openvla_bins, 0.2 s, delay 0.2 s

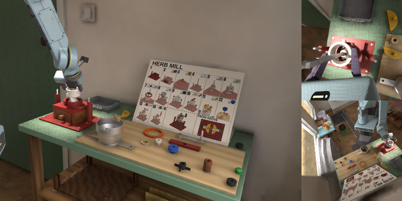R -301 -51 1031, 1 53 85, 99 10 -8, 59. Base. Camera 429, 7 -95 -30

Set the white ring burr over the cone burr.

128 128 128 128 128 128 175 128 128 128
